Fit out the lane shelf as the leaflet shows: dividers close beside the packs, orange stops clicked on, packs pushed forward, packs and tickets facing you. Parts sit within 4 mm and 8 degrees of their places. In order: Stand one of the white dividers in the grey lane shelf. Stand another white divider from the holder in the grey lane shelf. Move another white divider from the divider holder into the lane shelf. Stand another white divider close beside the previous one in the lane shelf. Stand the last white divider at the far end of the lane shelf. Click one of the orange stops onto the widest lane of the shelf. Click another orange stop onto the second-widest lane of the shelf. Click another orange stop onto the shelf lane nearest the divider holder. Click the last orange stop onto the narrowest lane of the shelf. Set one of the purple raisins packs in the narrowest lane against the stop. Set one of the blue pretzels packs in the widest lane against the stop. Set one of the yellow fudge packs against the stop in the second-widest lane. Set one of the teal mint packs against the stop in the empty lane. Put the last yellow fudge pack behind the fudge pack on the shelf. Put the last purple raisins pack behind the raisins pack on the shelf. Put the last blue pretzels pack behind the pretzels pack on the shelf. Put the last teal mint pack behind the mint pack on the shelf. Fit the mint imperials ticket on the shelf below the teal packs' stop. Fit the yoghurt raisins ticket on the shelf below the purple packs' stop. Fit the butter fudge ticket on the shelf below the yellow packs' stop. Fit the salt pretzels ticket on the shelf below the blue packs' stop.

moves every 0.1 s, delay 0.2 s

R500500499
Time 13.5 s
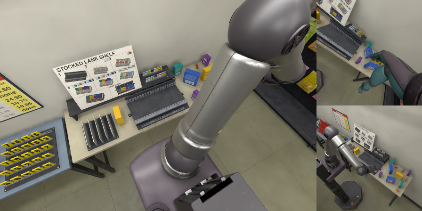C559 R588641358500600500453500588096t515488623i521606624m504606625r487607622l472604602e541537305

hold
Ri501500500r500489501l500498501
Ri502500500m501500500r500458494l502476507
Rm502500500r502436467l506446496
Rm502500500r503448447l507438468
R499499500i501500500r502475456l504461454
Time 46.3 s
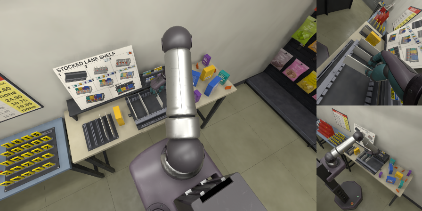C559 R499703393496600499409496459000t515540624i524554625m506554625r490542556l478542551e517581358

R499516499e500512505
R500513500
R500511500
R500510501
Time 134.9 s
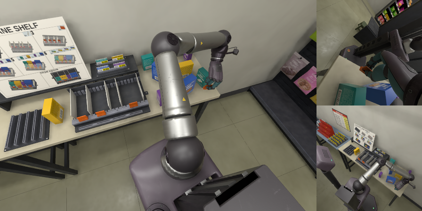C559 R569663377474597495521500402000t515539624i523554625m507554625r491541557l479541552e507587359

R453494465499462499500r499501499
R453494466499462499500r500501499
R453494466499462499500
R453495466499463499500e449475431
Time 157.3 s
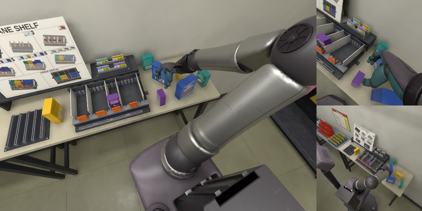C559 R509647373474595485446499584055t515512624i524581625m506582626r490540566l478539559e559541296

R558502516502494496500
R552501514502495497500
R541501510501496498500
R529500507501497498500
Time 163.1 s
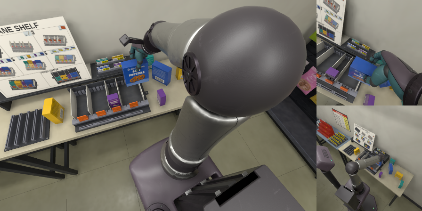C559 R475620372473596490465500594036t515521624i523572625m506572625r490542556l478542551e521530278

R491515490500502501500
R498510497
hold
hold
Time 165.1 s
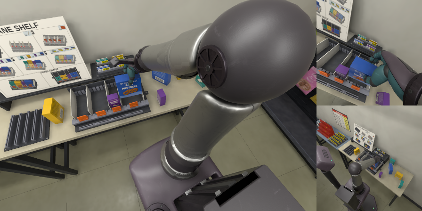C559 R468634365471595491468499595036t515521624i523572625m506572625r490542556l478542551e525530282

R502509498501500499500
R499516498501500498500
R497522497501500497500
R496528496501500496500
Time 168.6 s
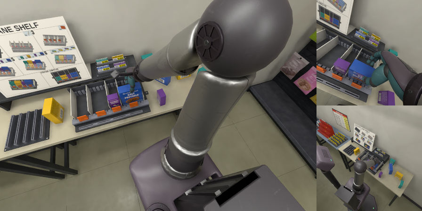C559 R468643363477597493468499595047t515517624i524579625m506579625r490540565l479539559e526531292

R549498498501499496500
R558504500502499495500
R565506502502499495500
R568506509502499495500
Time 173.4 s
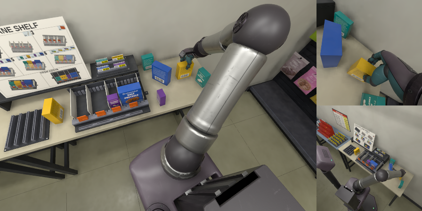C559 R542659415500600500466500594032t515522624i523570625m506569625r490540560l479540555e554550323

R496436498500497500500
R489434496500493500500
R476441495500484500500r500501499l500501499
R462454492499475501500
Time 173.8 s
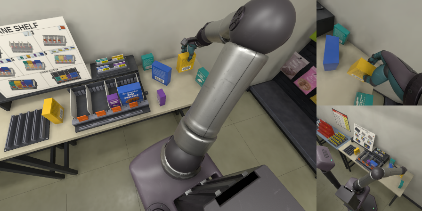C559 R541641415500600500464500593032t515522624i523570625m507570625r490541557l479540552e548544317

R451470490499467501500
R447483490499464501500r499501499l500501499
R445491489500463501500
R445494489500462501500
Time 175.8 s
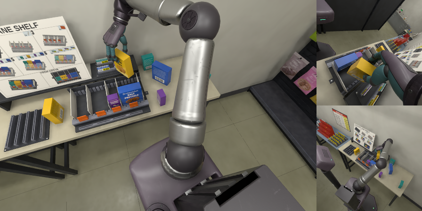C559 R457619383503600498438500421032t515522624i523570625m507570625r490542556l478542551e527557341

R459494454499462499500
R458494454499462499500
R458495453500463499500
R459498454500464499500
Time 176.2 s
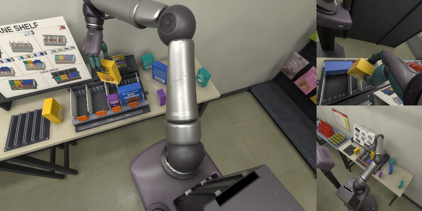C559 R442617368505600499479500402032t515522624i523570625m507570625r490542556l478542551e514560343

R465510459500468500500
R472524467500474500500
R483531480500483500500
R492528490
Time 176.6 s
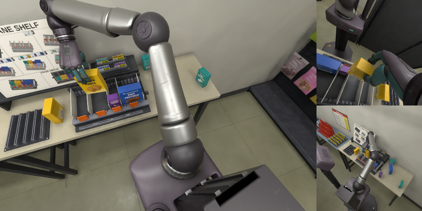C559 R428618353506600502521500402032t515522624i523570625m507570625r490542556l478542551e498563343

R499517497
hold
hold
hold
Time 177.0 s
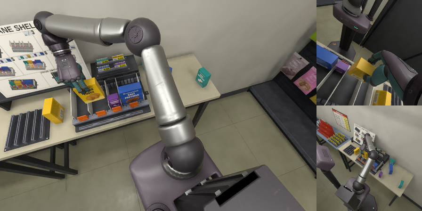C559 R425627349506600502531500405032t515522624i523570625m507570625r490542556l478542551e492567343

hold
Rt503528491i499487497m499486495r500501500
hold
R503499500
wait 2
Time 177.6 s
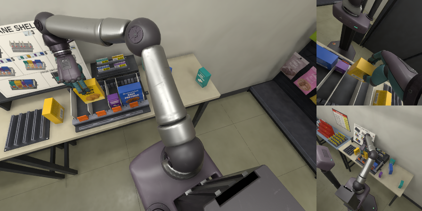C559 R425627349506600502531500405032t515523624i523570625m506570625r490543556l478542551e492567343

hold
hold
R501509499500499499500
R501519498500498498500
R501527498
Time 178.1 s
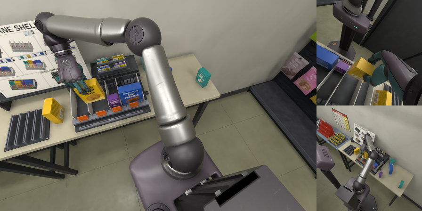C559 R425628349506600502531500405032t515523624i523570625m506570625r490543556l478542551e492567343

R501525499
R500517498
R498510498
R499506498
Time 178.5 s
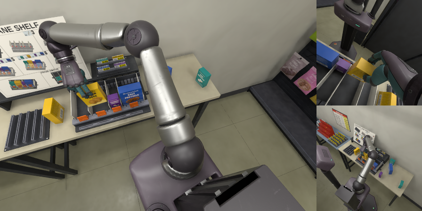C559 R425635349508600502533500406032t515523624i523570625m506570625r490543556l478542551e491570345

R501509499500500501500
R505515500500500503500
R506522500499500504500
R507527500499500505500
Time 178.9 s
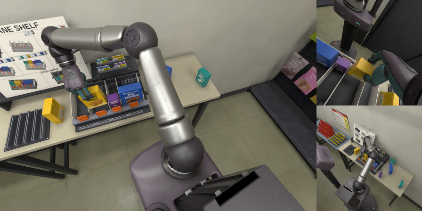C559 R424639349508600502533500406032t515523624i524570625m506570625r490543556l478542551e490571345

R506529499499500504500e509512511
R505525499499500503500e506511510
R504519499
R502510499
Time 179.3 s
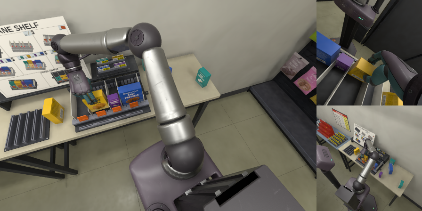C559 R426648349503600502533500405032t515523624i524570625m506570625r490543556l478542551e493573348

hold
Rt501528491i499486496
hold
hold
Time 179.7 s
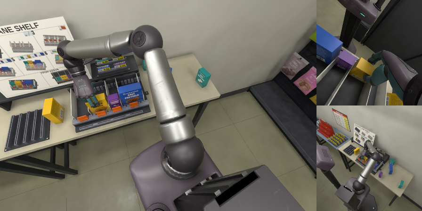C559 R426653349502600501533500406032t515523624i524570625m506570625r490543556l478542551e493576350

Rt500514497i499493499m500493498
Rt501500500i499500500m500499500
R501499499t500498500i500502500m500502500
R501498499t500496500i500504500m500504500
Rt500492500i500510500m500510500r500499502l500499501
Rt500492500r500500504l501497503
Rt500495500i500505500m500506500r500497505l500499504
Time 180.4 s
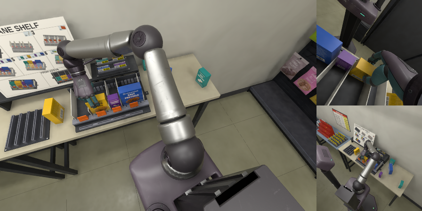C559 R426653348502600501533500406039t515519624i524573625m506573625r490543556l478542551e493576350

R502499500t500499500m500501500r500498507l500499503
Rl500501504
R502498500t500503500r500500505l501499505
R501489500t500507500i500497500m500497500r500500502l501499504
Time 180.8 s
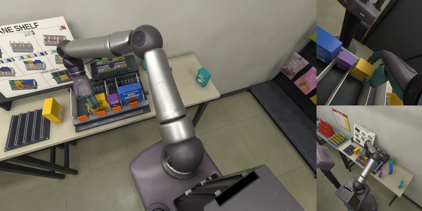C559 R426653348502600501533500406052t515513624i524580625m506580626r490540563l478540555e493576350

R502479499500501500500t500501500i500499500m500499500
R507468499500505500500t500506499i500496499m500496499
R515464499500511500500t500499500i500499500m500500499
R526473500500520500500
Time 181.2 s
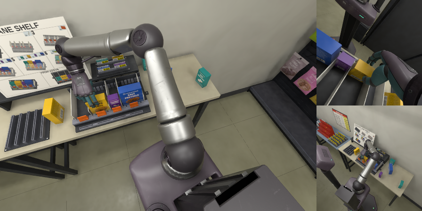C559 R426649348502600501532500405047t515517624i524578625m506578626r490540566l479539559e494575349

R536485500500528500500m500501500
R543496500500534500500i500501500
R545499500500536501500
R545500499500537501500
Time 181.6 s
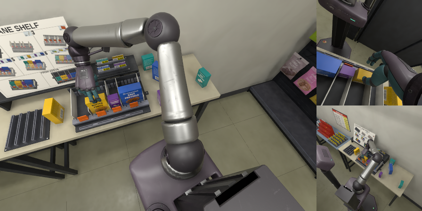C559 R435641349502600501508500400046t515517624i524577625m506578625r490540566l479539559e505566347

R545500499500536501500
R545500499499536500500
R545500500499536500500
R544500500500536500500
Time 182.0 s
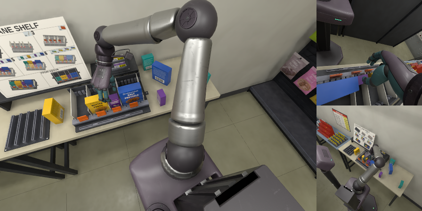C559 R450641348501600500465501406047t515517624i524578625m506578625r490540566l479539559e525555339

R544500499500536500500
R544500499500536500500
R544500499500536500500
R545500499500536500500
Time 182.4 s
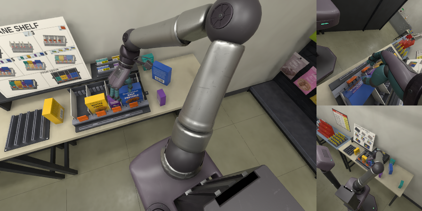C559 R465641349501600499428500430047t515517624i524578625m506578625r490540566l479539559e538545325

R544500499500536500500
R544500500500536500500
R543500501500536500500
R543500504501536500500
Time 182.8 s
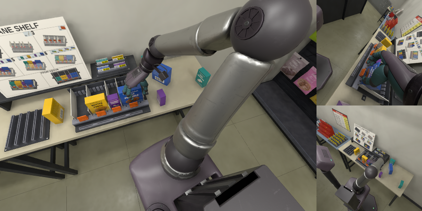C559 R480641349500600499406500467047t515517624i524578625m506578625r490540566l479539559e543537306

R542500506501536500500
R542500509500536500500
R541501511500536500500
R541501514500536500500
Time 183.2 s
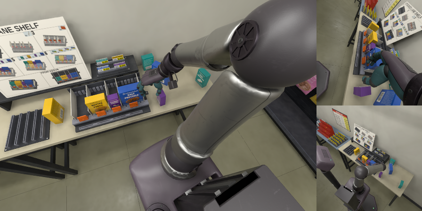C559 R495641351500600499401500510047t515517624i524578625m506578625r490540566l479539559e537532289

R540500515500536499500
R539500518500536499500
R539500520500536499500
R538500523500536500500
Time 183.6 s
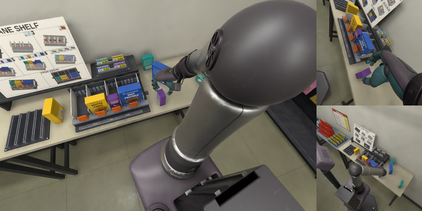C559 R509641355499600499414500552047t515517624i524578625m506578625r490540566l479539559e527530281

R538500525500536500500
R537500527501536499500
R537500528501536499500
R536500529501536499500
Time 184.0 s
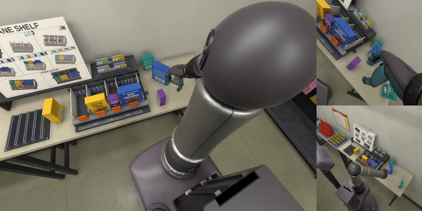C559 R522641363499600499444500583047t515517624i524578625m506578625r490540566l479539559e525530280

R536500529500536499500
R533500527500533499500
R529499525501530499500
R526499523501527499500
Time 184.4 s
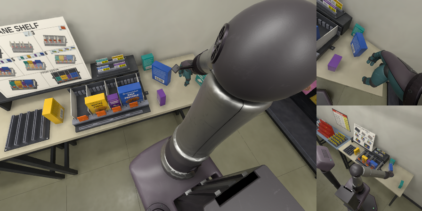C559 R535642373499600499485501599047t515517624i524578625m506578625r490540566l479539559e529530283

R525499522501526499500
R525500521500525500500e491503521
R526500522500526500500e490504523
R528499522500527499500e488505527
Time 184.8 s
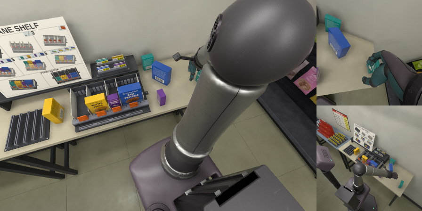C559 R544642381499600500518500598047t515517624i524578625m506578625r490540566l479539559e529531289

R529499524500529499500
R532499526500532499500
R535500528500535499500
R537499529500536499500
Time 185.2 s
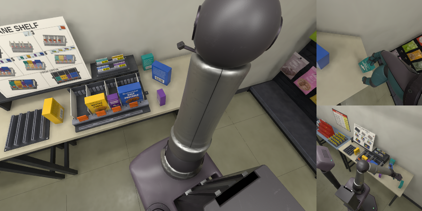C559 R553642389499600500548501588047t515517624i524578625m506578625r490540566l479539559e526532297

R535502528500535499500
R527515522500528499500
R517530514500518499500
R508535506500509499500
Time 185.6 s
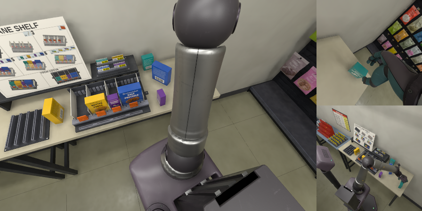C559 R566642399499600500580501560047t515517624i524578625m506578625r490540566l479539559e520536312

R504530501
R501518499
hold
hold
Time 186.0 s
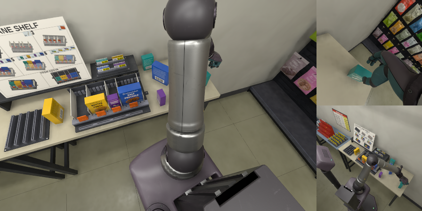C559 R569653401500600500586500551047t515517624i524578625m506578625r490540566l479539559e517543324

hold
hold
hold
R499500499
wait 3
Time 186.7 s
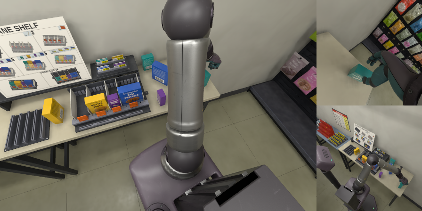C559 R569654401500600500586500551047t515517624i524578625m506578625r490540566l479539559e516544326

R499508498
R498516497500499500500
R497523497
R499522498t500505500i500495500m500496500
R500515499
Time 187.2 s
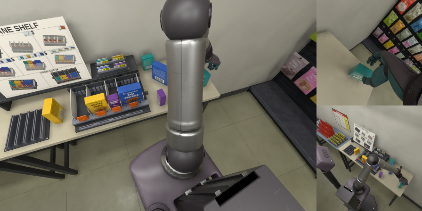C559 R568657401500600500586500551047t515517624i524578625m506578625r490540566l479539559e515545327

R500508499i500495500m500496500
Rt500504500i500495500m500496501e503501501
R500500499t500504500i500495500m500496501
Ri500495500m500496500
